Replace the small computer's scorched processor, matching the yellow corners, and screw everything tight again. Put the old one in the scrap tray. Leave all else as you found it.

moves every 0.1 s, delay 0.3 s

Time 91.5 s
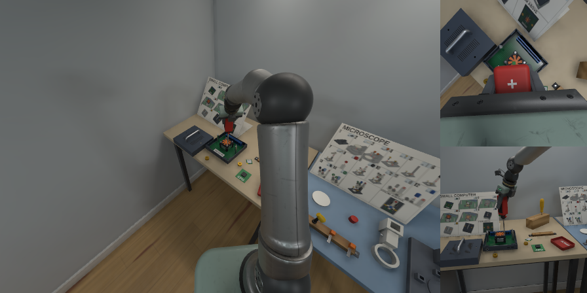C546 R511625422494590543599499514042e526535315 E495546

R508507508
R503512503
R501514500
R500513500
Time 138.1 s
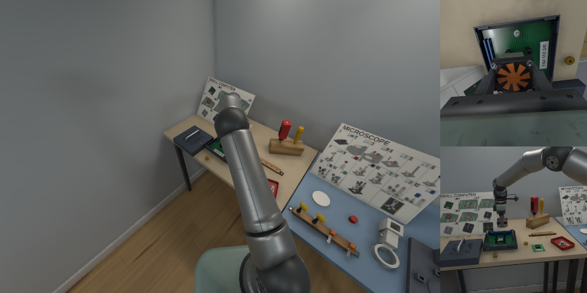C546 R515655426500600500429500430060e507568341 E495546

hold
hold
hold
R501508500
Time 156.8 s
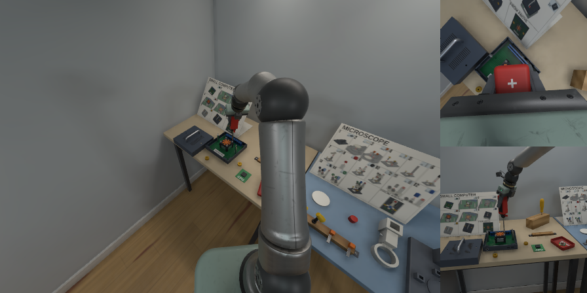C546 R518628430493590544599500514042e529540322 E495546

hold
hold
hold
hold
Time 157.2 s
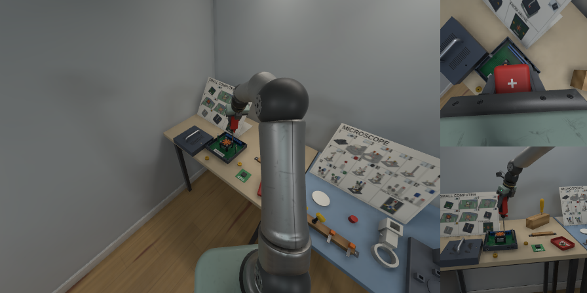C546 R518629430493590544599501514042e529540322 E495546

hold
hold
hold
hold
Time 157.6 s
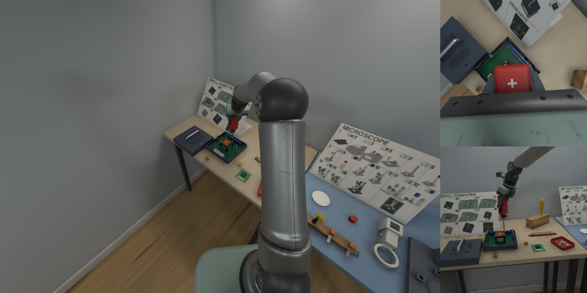C546 R518629430493590544599501514042e529540322 E495546

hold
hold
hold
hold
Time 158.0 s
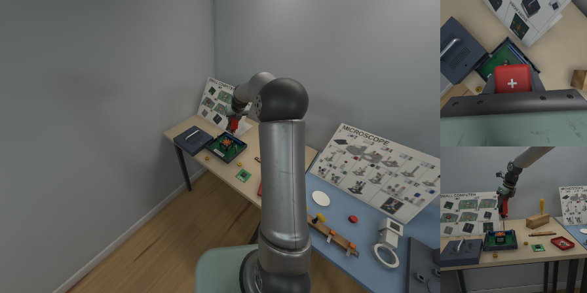C546 R518629430493590544599501514042e529540322 E495546

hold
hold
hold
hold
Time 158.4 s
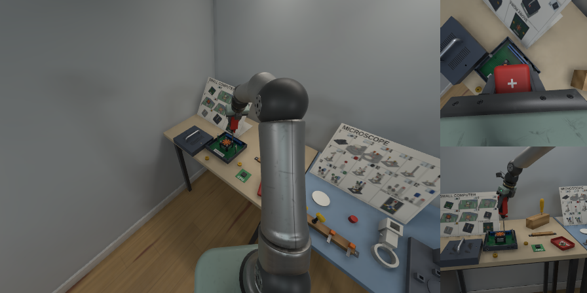C546 R518629430493590544599501514042e529540322 E495546

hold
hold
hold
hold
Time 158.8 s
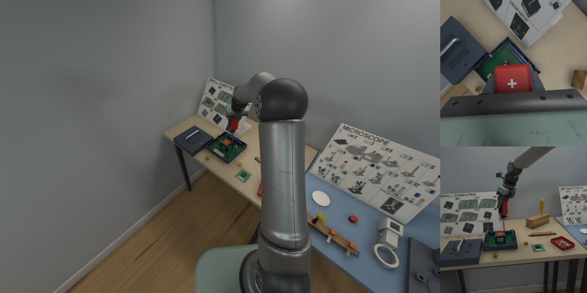C546 R518630430493590544599500515042e529540322 E495546

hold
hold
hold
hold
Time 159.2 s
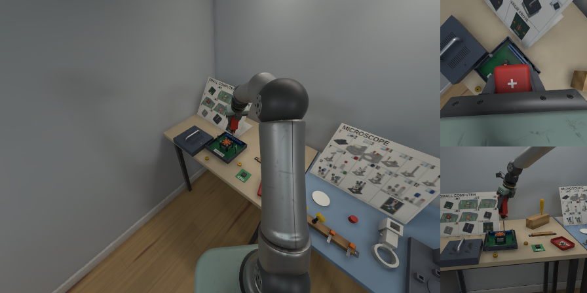C546 R518630430493590544599500515042e529540323 E495546

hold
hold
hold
R500499501500501500500
R499489501500499500500
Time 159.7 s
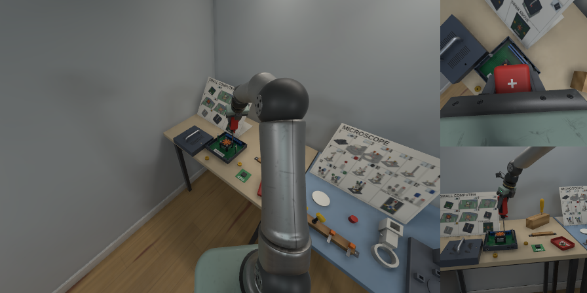C546 R518630430493590544599500516042e529540323 E495546

R495485500
R490484499500499500500
R478495499
R467499499
R465499498
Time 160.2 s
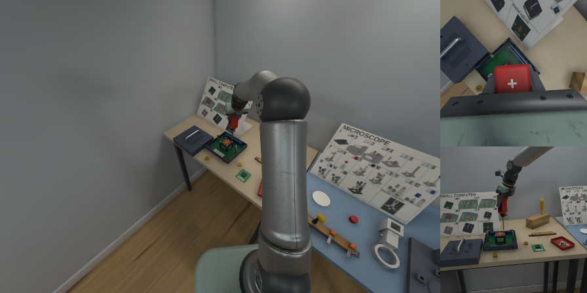C546 R517626430492590544599500517042e529539321 E495546

R471500498
R484507499
R493512499
R498514500
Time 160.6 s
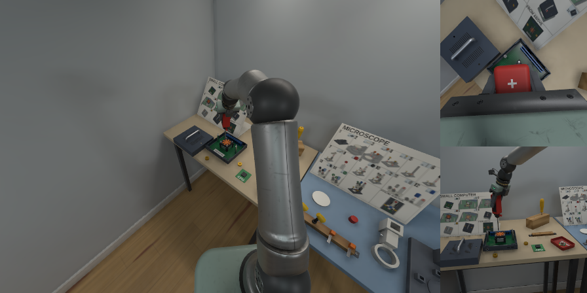C546 R505625430492590543598500518042e524540321 E495546

R500514500
R500514500
R500514500
hold
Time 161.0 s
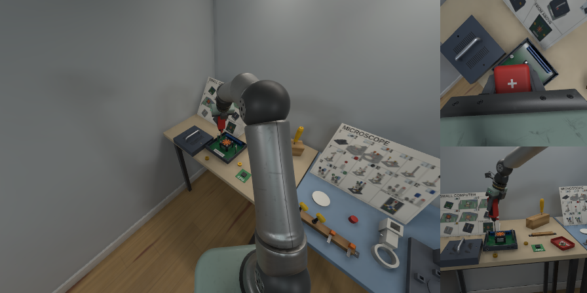C546 R500628430492590543598500518042e521541322 E495546

hold
hold
hold
hold
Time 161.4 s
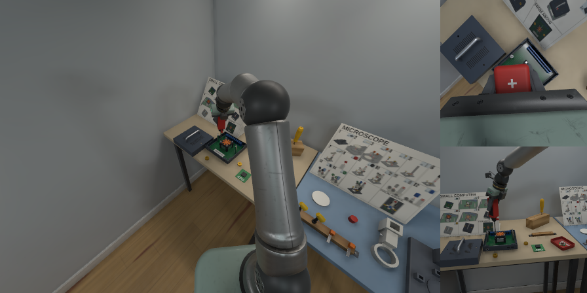C546 R500628430492590544598500518042e521541323 E495546

hold
hold
hold
hold
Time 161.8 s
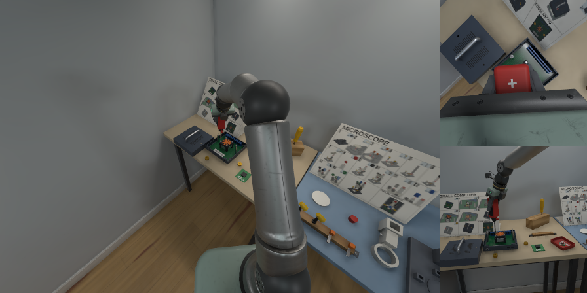C546 R500629430492590544598500518042e521541323 E495546

hold
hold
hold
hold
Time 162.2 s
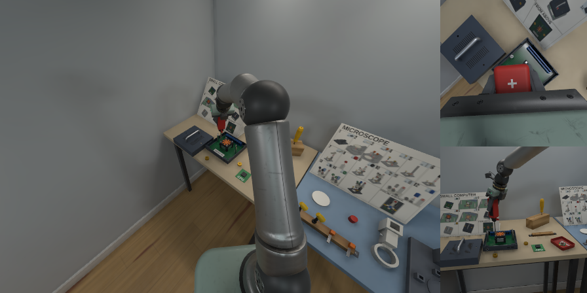C546 R500629430492590544598500518042e521541323 E495546

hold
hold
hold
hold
